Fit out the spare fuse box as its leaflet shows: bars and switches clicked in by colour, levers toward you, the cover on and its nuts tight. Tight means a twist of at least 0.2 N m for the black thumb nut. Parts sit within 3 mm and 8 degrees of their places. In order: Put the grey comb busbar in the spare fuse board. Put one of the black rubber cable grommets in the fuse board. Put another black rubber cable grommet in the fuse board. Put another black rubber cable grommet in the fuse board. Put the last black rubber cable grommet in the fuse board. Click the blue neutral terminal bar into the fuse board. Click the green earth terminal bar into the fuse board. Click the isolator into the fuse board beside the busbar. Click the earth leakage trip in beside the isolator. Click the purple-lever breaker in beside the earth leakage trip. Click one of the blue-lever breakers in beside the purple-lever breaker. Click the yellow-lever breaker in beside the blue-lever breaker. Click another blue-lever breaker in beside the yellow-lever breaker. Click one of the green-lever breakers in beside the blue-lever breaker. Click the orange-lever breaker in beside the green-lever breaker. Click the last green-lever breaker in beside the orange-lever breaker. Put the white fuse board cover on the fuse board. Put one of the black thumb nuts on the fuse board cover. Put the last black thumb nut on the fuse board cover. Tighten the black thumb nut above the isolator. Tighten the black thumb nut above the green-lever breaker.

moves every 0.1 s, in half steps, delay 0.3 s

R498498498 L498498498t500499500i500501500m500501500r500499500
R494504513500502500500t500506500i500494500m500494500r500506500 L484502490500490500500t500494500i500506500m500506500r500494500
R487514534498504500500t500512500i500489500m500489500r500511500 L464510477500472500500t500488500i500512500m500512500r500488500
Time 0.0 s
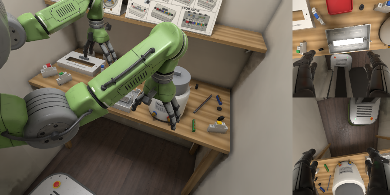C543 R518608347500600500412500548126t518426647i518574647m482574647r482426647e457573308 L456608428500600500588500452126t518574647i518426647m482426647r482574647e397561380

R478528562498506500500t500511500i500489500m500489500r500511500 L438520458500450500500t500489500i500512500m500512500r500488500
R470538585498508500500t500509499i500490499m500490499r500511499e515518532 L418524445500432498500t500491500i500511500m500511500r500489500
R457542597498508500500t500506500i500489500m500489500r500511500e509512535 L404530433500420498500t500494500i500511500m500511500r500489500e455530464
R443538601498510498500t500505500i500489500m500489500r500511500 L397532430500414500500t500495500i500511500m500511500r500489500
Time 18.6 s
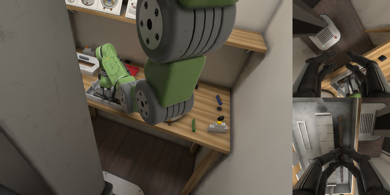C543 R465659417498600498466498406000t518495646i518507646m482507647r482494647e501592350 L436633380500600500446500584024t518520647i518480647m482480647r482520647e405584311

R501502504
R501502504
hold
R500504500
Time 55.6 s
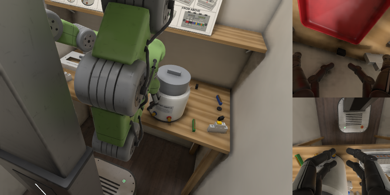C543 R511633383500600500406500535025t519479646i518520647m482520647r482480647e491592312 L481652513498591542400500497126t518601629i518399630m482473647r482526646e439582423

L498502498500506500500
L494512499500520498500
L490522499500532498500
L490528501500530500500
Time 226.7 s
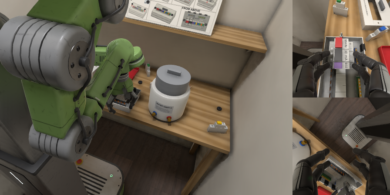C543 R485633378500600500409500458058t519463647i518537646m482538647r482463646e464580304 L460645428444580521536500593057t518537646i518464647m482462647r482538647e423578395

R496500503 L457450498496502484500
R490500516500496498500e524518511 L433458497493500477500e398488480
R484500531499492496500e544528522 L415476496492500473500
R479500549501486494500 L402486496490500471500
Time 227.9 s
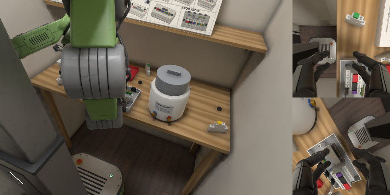C543 R473634410513599500429509431058t519463647i518537646m482538647r482463646e480590337 L415633424491599505535499594057t518537646i518464647m482462647r482538647e367580367

R459504613496462488500 L471502496495500497500
R459504613494460487500
R459506613492458487500
R459508611492458487500
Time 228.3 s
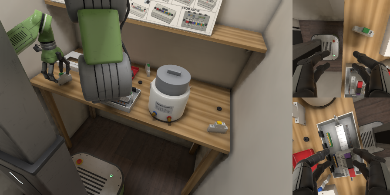C543 R464635433522598500450511414058t519463647i518537646m482538647r482463646e473589362 L402632423501600500535499594057t518537646i518464647m482462647r482538647e371582354

R460508607492458489500
R464508600490460489500
R470510587493466491500
R474512574493470493500
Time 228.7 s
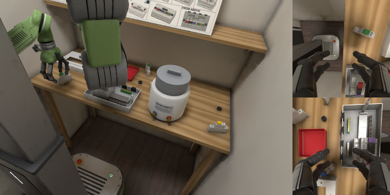C543 R456636457532595500478507403058t519463647i518537646m482538647r482463646e464584385 L402633423500600500535500594057t518537646i518464647m482462647r482538647e371582354

R482516557495476495500
R486518542497482496500
R491524525500488498500 L501498496
R498524514500492500500
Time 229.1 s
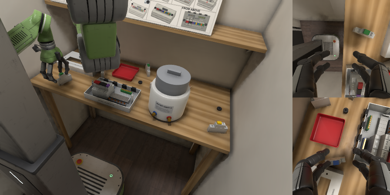C543 R450638473538592501500501400058t519463647i518537646m482538647r482463646e456576401 L402633423500600500535500594057t518537646i518464647m482462647r482538647e371582354

R501518506
R502510502
hold
hold
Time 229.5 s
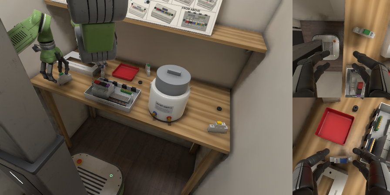C543 R448642477539592502506499400058t519463647i518537646m482538647r482463646e454574406 L402633423500600500535500594057t518537646i518464647m482462647r482538647e371582354

hold
hold
hold
R504498497 L504498497
hold
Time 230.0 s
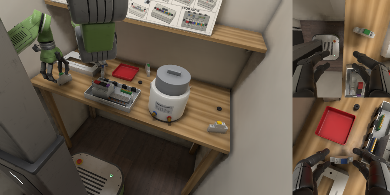C543 R448643477539592502506500400058t519463647i518537646m482538647r482463646e454575406 L402633423500600500535500594057t518537646i518464647m482462647r482538647e371582354

R504498497
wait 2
R502514498
R502528498
R502532498
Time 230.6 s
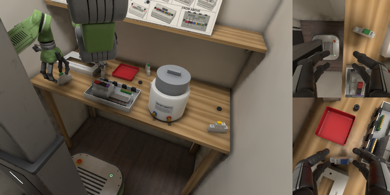C543 R449643477539592502506500400058t519463647i518537646m482538647r482463646e454575405 L402632423500600500535500594057t518537646i518464647m482462647r482538647e370582354

R500526498
R500518498
R501510496
R502502498
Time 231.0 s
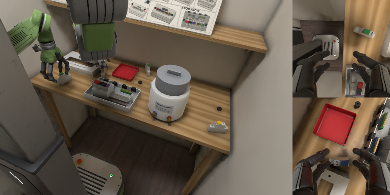C543 R449648478539592502506500400058t519463647i518537646m482538647r482463646e454576407 L402633423500600500535500594057t518537646i518464647m482462647r482538647e370582354

hold
hold
Rm500486500r500512501
hold
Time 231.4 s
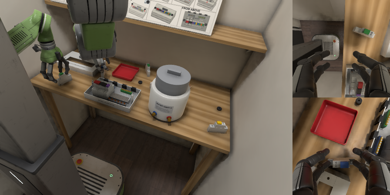C543 R449650477539592502506500400058t519463647i518537646m482538647r482463646e454576406 L402632423500600500535500594057t518537646i518464647m482462647r482538647e370582354

Rm500486500r500513501
Rm500487499r500513499
Rm500486499r500515498
Rm500486498
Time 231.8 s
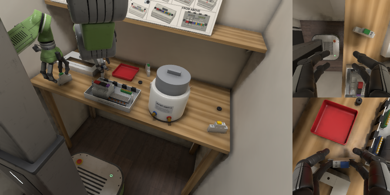C543 R449650477539592502506500400058t519463647i518537646m482529648r482471648e454576406 L402632423500600500535500594057t518537646i518464647m482462647r482538647e370582354

hold
Rm500486497
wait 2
R502486498
R503472495500502500500
R509458491
R518454481500504498500
R532452467500506498500
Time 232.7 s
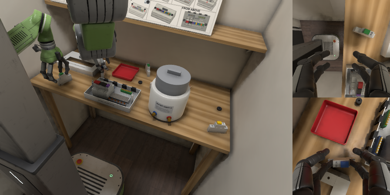C543 R449649477539592502506500400058t519463647i518537646m482528649r482472649e454576406 L402633423500600500535500594057t518537646i518464647m482462647r482538647e371582354

R548452451500510498500
R565458432499514496500
R578464420497518494500
R583472412497520494500
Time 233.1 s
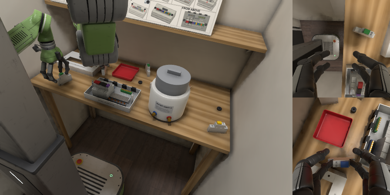C543 R453639473539592501503500400058t519463647i518537646m482528649r482472649e458578399 L402632423500600500535500594057t518537646i518464647m482462647r482538647e370582354

R580478408497520494500
R571486401497522494500
R558492399497522496500
R537500402498522498500
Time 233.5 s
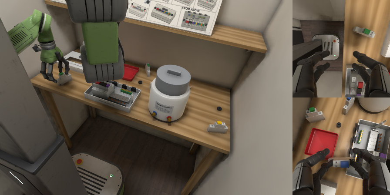C543 R469633456541591497491501400058t519463647i518537646m482528649r482472649e467581383 L402632423500600499535500594057t518537646i518464647m482462647r482538647e371582354

R512506411500520500500
R489514425500518502500
R475518439499516504500e508500458
R472522456499512504500e504496473 Le498506498
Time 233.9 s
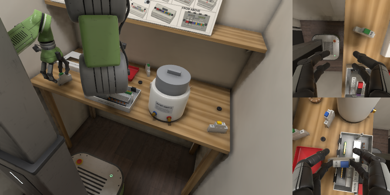C543 R478631436541591491476501403058t519463647i518537646m482528649r482472649e473583367 L402632423500600500535500594057t518537646i518464647m482462647r482538647e371582354

R475526469498508502500e504500483
R485530482498504502500
R493524493
R498520498
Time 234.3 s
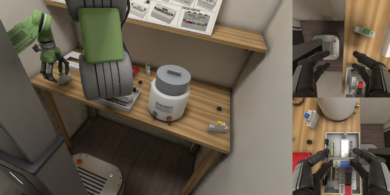C543 R474635425537592488467501406058t519463647i518537646m482528649r482472649e474583360 L402632423500600500535500594057t518537646i518464647m482462647r482538647e371582354

R500516498
R500510498
R500504498
hold
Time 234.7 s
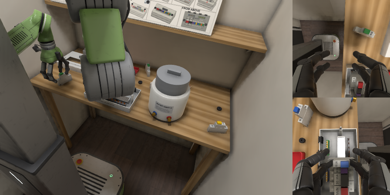C543 R472640424537592487466500406058t519463647i518537646m482528649r482472649e474586359 L402632423500600500535500594057t518537646i518464647m482462647r482538647e371582354

hold
hold
hold
hold
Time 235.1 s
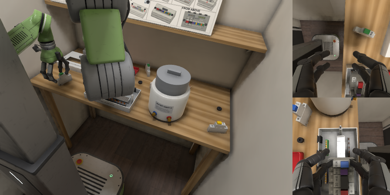C543 R472641423537592487466500406058t519463647i518537646m482528649r482472649e474586359 L402632423500600500535500594057t518537646i518464647m482462647r482538647e371582354

R498500500
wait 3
R496504503
R492508503
R492512503
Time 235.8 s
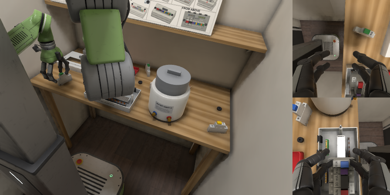C543 R472642424537592487466500406058t519463647i518537646m482528649r482472649e474586359 L402632423500600500535500594057t518537646i518464647m482462647r482538647e371582354

R496512501
R498510500
R500510498
R500508500
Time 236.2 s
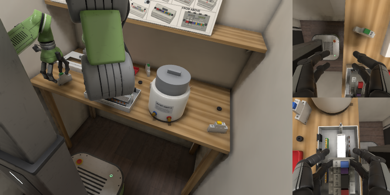C543 R471644424537592487466500406058t519463647i518537646m482528649r482472649e474587360 L402632423500600500535500594057t518537646i518464647m482462647r482538647e371582354

R500510500
R500512500
R500516498
R500520498
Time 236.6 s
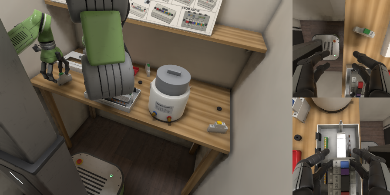C543 R470646425537592487466500406058t519463647i518537646m482528649r482472649e473588361 L402632423500600500535500594057t518537646i518464647m482462647r482538647e371582354

R502522498
R502522498
hold
R500514498
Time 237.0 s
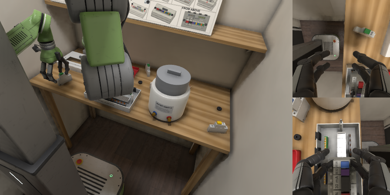C543 R470646425536592487466500406058t519463647i518537646m482529648r482473648e474589361 L402632422500600500535500594057t518537646i518464647m482462647r482538647e371582354

R499508496
R500502498
R500498498
R500498498
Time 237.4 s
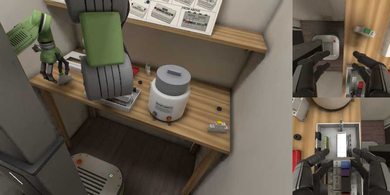C543 R471646425536593487466500406058t519463647i518537646m482529648r482473648e474589360 L402632422500600500535500594057t518537646i518464647m482462647r482538647e371583354

hold
hold
Rm500511500r500487500
Rm500515500r500485500
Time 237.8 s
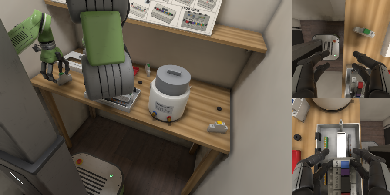C543 R471646425536592487466500406058t519463647i518537646m482529649r482472649e474588360 L402632423500600500535500594057t518537646i518464647m482462647r482538647e371583354

Rm500516500r500484500
Rm500508499r500492499
Rm500499498r500501498
Rm500495498r500504498
Rr500504499
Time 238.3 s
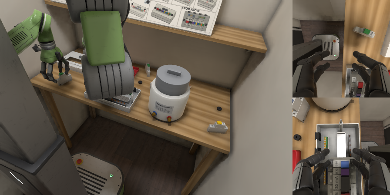C543 R470646425537592487466500406058t519463647i518537646m482542649r482458649e474588360 L402632423500600500535500594057t518537646i518464647m482462647r482538647e371582354

hold
hold
R500486500t500498500i500502500r500500499
R504468499r500499500
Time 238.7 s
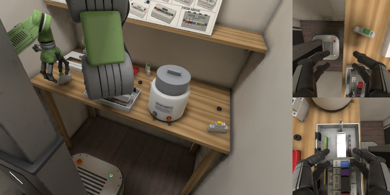C543 R470646425537592487466500406058t519463647i518537646m482538647r482462647e474588360 L402632423500600500535500594057t518537646i518464647m482462647r482538647e371582354

R516448502r500499500
R533434505500498498500
R556424512499494494500
R579420515497492492500
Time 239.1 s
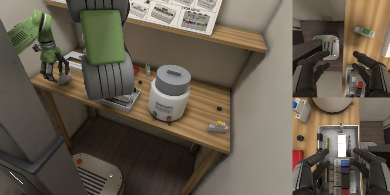C543 R472640425536592487466500406061t519462647i518538646m482538647r482461647e474586360 L402632423500600500535500594057t518537646i518464647m482462647r482538647e371582354

R593422517497492492500
R600428518497492492500e510472511
R603434516497492492500e510486517
R607436513497492494500e511492521
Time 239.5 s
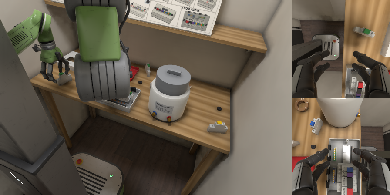C543 R486624428540591488471500404061t519461647i518539646m482538647r482461647e475577360 L402632423500600500535500594057t518537646i518464647m482462647r482538647e371582354

R608438509497494494500e516492524
R610438507497498496500e518492526
R611440499e523494531 Le500498500
R614442492500502502500e528490528
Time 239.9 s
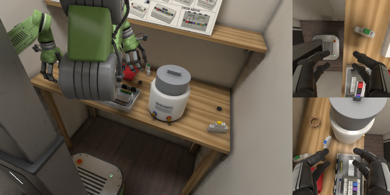C543 R508611431543589489476499403061t519461647i518539646m482538647r482461647e478575364 L402632423500600500535500594057t518537646i518464647m482462647r482538647e371583354

R615448484503506504500e534482526
R616454476503512506500e540480525
R616466463505518507500e545486520
R615478454509524509500e551492515
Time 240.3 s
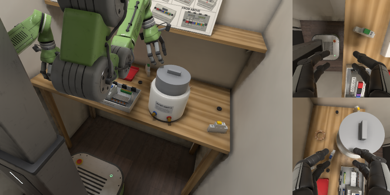C543 R531599430541590488474499403061t519461647i518539646m482538647r482461647e484572370 L402632423500600500535500594057t518537646i518464647m482462647r482538647e371582354

R611494444512530510500e554502509 Le500500500
R608510436514536510500e557508502
R601528429516542510500e551510491
R593544426516546510500e546512483 Le500500500
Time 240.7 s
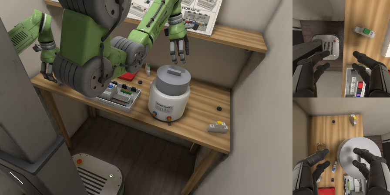C543 R554595421532594487458501409061t519461647i518539646m482538647r482461647e494570373 L402632423500600500535500594057t518537646i518464647m482462647r482538647e371582354

R582556424518548510500e544522480 Le500496500
R574564423515550508500
R568572424515550508500
R564578424515552508500
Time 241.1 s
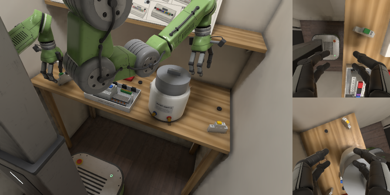C543 R574603406520597489432506427061t519461647i518539646m482538647r482461647e504572371 L403632423500600500535500594057t518537646i518464647m482462647r482538647e371582354

R560582425513552506500
R556584425511552507500
R551586430511550507500
R547586433511548507500
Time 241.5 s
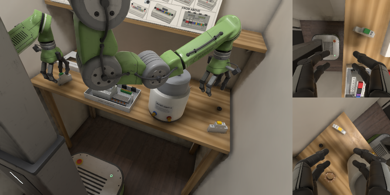C543 R587619391510599493410506457061t519461647i518539646m482538647r482461647e513579366 L403632423500600500535500594057t518537646i518464647m482462647r482538647e371582354

R539580444509540505500
R530570455506532503500
R520560467504524501500
R513550476502518502500
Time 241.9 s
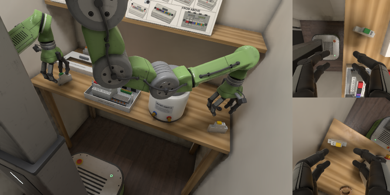C543 R597636378502600498401502488061t519461647i518539646m482538647r482461647e521584361 L403632423500600500535500594057t518537646i518464647m482462647r482538647e371582354

R508540487502512502500
R505530491502508500500
R499520496
R498510498
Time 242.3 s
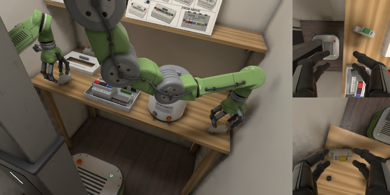C543 R601647372500600500400500502061t519461647i518539646m482538647r482461647e525586359 L403632423500600500535500594057t518537646i518464647m482462647r482538647e371582354

hold
hold
hold
hold
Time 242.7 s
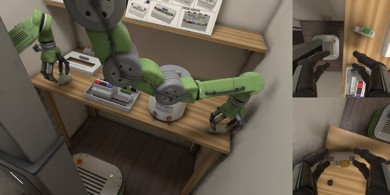C543 R601650372500600500400500503061t519461647i518539646m482538647r482461647e525587358 L403632423500600500535500594057t518537646i518464647m482462647r482538647e371582354

hold
R496498501
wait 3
R496504501500504500500
R496510501500506500500
R496510501500506500500
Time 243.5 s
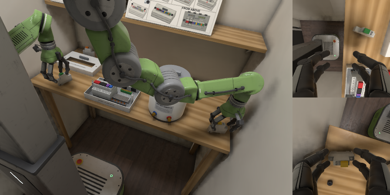C543 R601650372500600500400500503061t519461647i518539646m482538647r482461647e525587358 L403632423500600500535500594057t518537646i518464647m482462647r482538647e371582354

hold
hold
R498498500
hold
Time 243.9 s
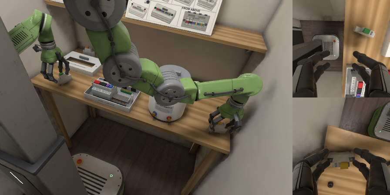C543 R600652372500600500400500507061t519461647i518539646m482538647r482461647e524587359 L403632423500600500535500594057t518537646i518464647m482462647r482538647e371582354

hold
Rm500491500r500509500
Rm500487500r500513500
Rm500487500r500513500
Rm500487500r500513500
Rm500487500r500513500
Rm500487499r500514499
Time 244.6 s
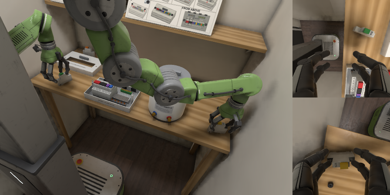C543 R600652372500600500400500507061t519461647i518539646m482530647r482469647e524587359 L403632423500600500535500594057t518537646i518464647m482462647r482538647e371582354

Rm500485498r500514498
Rr500514497
hold
hold
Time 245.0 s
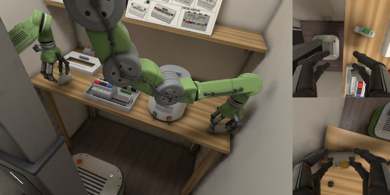C543 R600652372500600500400500507061t519461647i518539646m482528649r482472649e524587359 L403632423500600500535500594057t518537646i518464647m482462647r482538647e371582354

R496486501
R497472505498502500500
R494458515500506498500
R489450526500508498500
R482442545502516498500
R477438566503522495500
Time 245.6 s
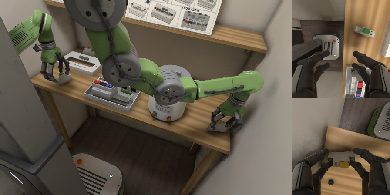C543 R600647374500600500400501509061t519461647i518539646m482528649r482472649e524587359 L403632423500600500535500594057t518537646i518464647m482462647r482538647e371582354

R470440587503528495500
R461442598503530495500
R456446603505530493500
R452450604507528493500
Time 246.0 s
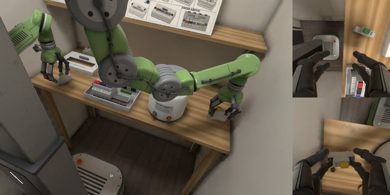C543 R596635386504600501403503523061t519461647i518539646m482528649r482472649e521586363 L403632423500600500535500594057t518537646i518464647m482462647r482538647e371582354

R446454603507524493500
R439456599507520493500
R430460593505514491500
R421462588505506491500
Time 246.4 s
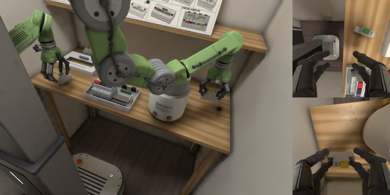C543 R587625408510599503410508542061t519461647i518539646m482528649r482472649e516586371 L403632423500600500535500594057t518537646i518464647m482462647r482538647e371582354

R410468579503496490500
R403472570501486490500
R393478557497474490500
R385482546493462491500
